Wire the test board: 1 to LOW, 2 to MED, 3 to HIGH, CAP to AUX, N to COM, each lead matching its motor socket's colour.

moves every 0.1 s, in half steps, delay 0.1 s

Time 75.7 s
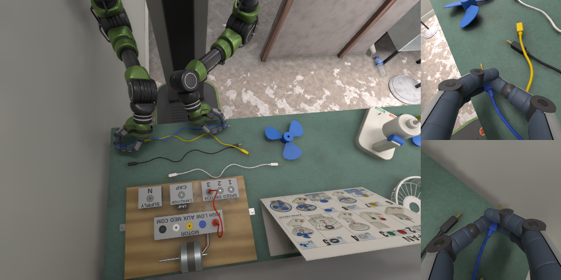C570 R429678304432563462433468567000t500491643i512500644m488513647e419643415 L522682330578562488458535416000t500508643i512501644m488485646e539645420

R505480479487540473500 L506468495484476523500
R505484479487540471500t500506498i500497499m500488495 L508474489482474524500
R506482477485540469500 L511478485480472528500
R508482476485538469500 L512480484480472528500t500494498
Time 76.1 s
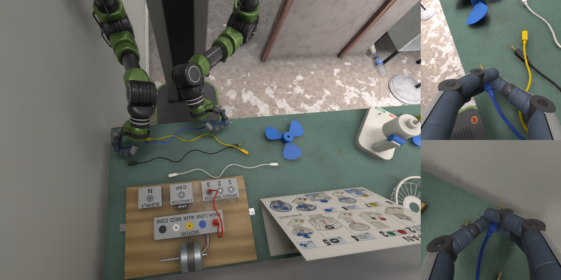C570 R429674301435571472445482582000t500491644i512500644m488513647e422644410 L523676330571570491465524409000t500508643i512501644m488485646e539645420

R510480475484538471500 L513480482479472529500
R512480477484536471500 L513480482479472529500
R513478475482536470500 L514478481477472528500i500505498
R514478473481536469500 L516478482477472528500
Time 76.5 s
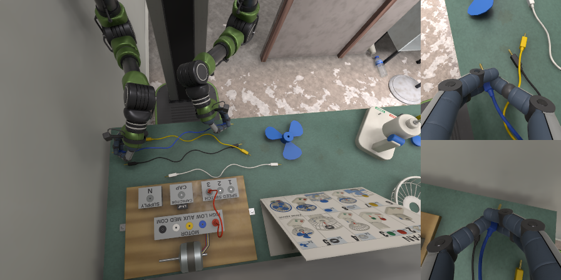C570 R431672297443579479462497592000t500491644i512500644m488513647e424645404 L524673327561579493478509403000t500508643i512501644m488485647e539645420

R517478473481536469500 L516478482477472528500
R518478471481534469500 L516478482479472529500m500510497
R522478469480534466500 L517478480478472531500
R525478469480532466500 L516478477476472530500
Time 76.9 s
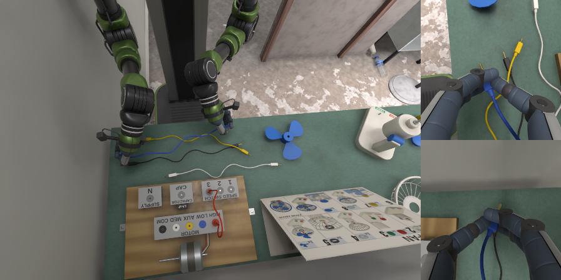C570 R434668293453586480482512598000t500491644i512500644m488513647e426645399 L526670324548587492493494400000t500508643i512501645m488485647e538645421

R528478468479532465500 L516478477476472530500
R531478468479530465500 L515478476476474530500t500494497m500510496
R533480465479530465500 L516480475476474530500
R536482464476528465500 L517480473476474530500
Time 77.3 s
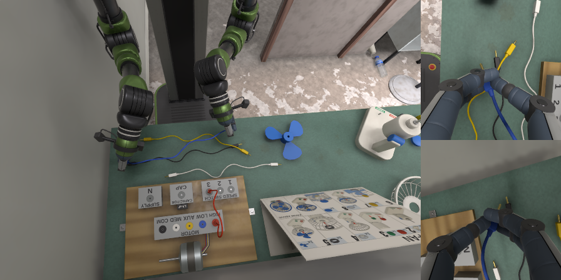C570 R439665287467592478503525597000t500491644i512500644m488513647e428645394 L529667320535593486510482402000t500508643i512501645m488485647e538645421

R540482462477526464500 L515482472476476530500t500494498i500505498
R544484460475526462500 L515482469475476531500
R548486458475524462500 L516484467475476531500
R553490454475522462500 L515486466473478530500
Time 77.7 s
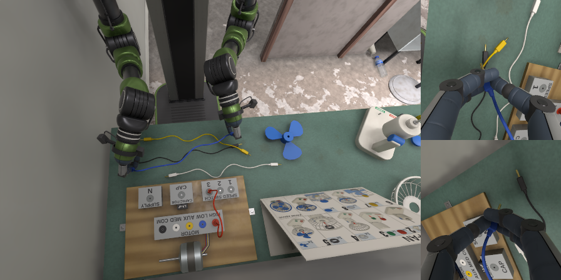C570 R445663281482594470523534591000t500491644i512500644m488513647e430644390 L531664315522595478528472408000t500508643i512501645m488485647e537645421

R558492453476520461500 L514488463473478530500
R562496451475520460500 L512492459472480532500
R566498449476518458500 L512494457472480532500
R571502445476516458500 L511498454474480533500
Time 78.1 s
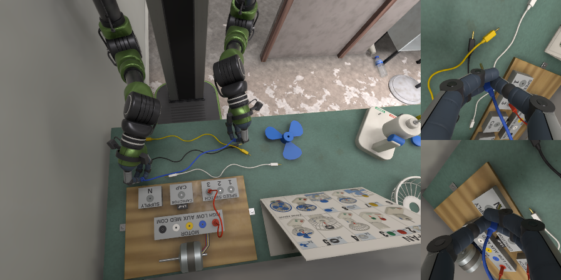C570 R455661273498591459542538583000t500491644i512500644m488513647e432644387 L533662308509594466544466417000t500508643i512502645m488485647e537645422

R579508441478512459500 L509502450474482533500
R588512436480510463500 L507506443474484533500
R596518431483504468500 L503512431473486530500
R605520426488500476500 L503518421476488527500
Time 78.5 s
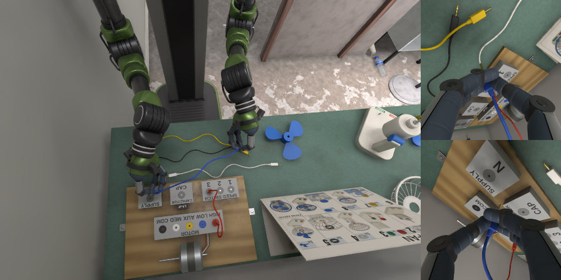C570 R467663264514584448556536574000t500491644i512500644m488513647e434643382 L534662300496588453558464427000t500508643i512502645m488485647e536645421

R612526423492494484500t500508497i500497498m500486494 L498526410482490522500
R612530423494492491500t500510495i500495497m500484493 L497530404485494517500
R608530430496490495500t500513494i500493496m500482492 L495534405489496512500
R594528437498490496500t500514493i500491496m500480491 L493534414t500491496i500507496m500512495
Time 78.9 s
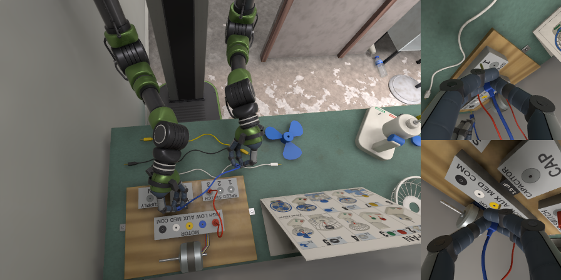C570 R485667251523579444559534573000t500492644i512499644m488513647e442639371 L534666286488581443567464435000t500508643i512502645m488485647e535645413

R573522454500490497500t500516492i500490495m500478490 L493528431t500489494i500509495m500514494
R552516469t500518491i500489494m500476489 L494520451t500486493i500511494m500516493
R529508484500496500500 L494510474t500488494i500510495m500515494
Rt500513494i500493496m500480491 L497502488t500495498i500505498m500510496
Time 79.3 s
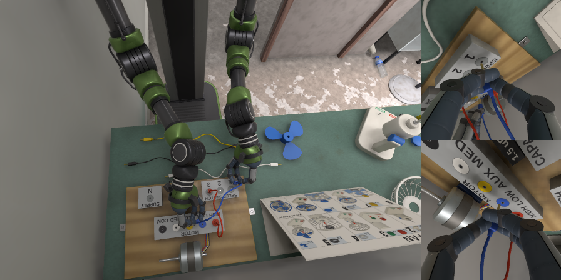C570 R498671242527579445556534576000t500493643i512498643m488513647e449633361 L534671273486579441569465437000t500507642i512502645m488486647e535644403

Rt500506498i500498499m500484494
Rt500504499i500499500m500486494
hold
Rt500506498i500498499 L499500502
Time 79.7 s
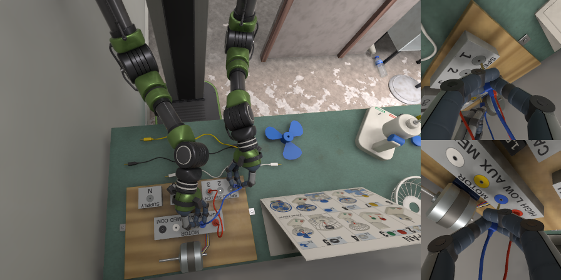C570 R500671241528579445555534576000t500492644i512499644m488513647e450632360 L533672271486579440569464437000t500508643i512502645m488486647e534644402

hold
hold
R499506502 L494506501
R499512502 L491512499
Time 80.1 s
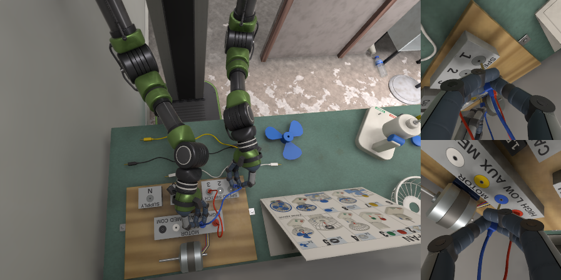C570 R500671241528579445555534576000t500491644i512499644m488513647e450632360 L533672271486579440569464437000t500508643i512502645m488486647e534644402

R501516498 L491516496
R504514495 L490514493
R506512495 L491512491
R508512496 L491510491
